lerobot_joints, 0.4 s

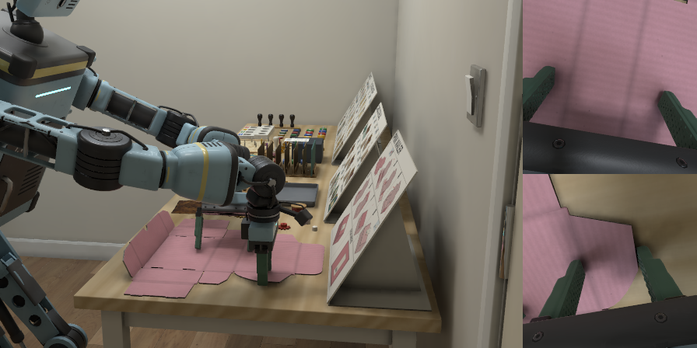R joints 100 10 -83 40 80 -79 29, 657 -135 16, 0 8 -100, 2 -100 -8, 56. L joints 87 20 -74 79 80 -66 -38, 544 3 18, 0 -49 -87, -100 -1 0, 110. Torso joints 413. Base. Camera 830 -1365 533, -14 96 -24, 99 14 0
{"right_j1.pos": 100.0, "right_j2.pos": 9.9, "right_j3.pos": -82.6, "right_j4.pos": 40.3, "right_j5.pos": 80.1, "right_j6.pos": -78.8, "right_j7.pos": 28.7, "right_grip.pos": 51, "left_j1.pos": 86.9, "left_j2.pos": 20.3, "left_j3.pos": -74.1, "left_j4.pos": 79.1, "left_j5.pos": 80.0, "left_j6.pos": -65.9, "left_j7.pos": -38.3, "left_grip.pos": 100, "t1.pos": 412.9, "forward.pos": 0.0, "left.pos": 0.0, "turn_left.pos": 0.0}

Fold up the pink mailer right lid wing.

{"right_j1.pos": 99.6, "right_j2.pos": 9.7, "right_j3.pos": -80.9, "right_j4.pos": 39.0, "right_j5.pos": 81.4, "right_j6.pos": -77.9, "right_j7.pos": 26.9, "right_grip.pos": 51, "left_j1.pos": 86.0, "left_j2.pos": 19.7, "left_j3.pos": -75.0, "left_j4.pos": 77.9, "left_j5.pos": 79.0, "left_j6.pos": -65.1, "left_j7.pos": -39.0, "left_grip.pos": 100, "t1.pos": 412.2, "forward.pos": 0.0, "left.pos": 0.1, "turn_left.pos": 0.0}
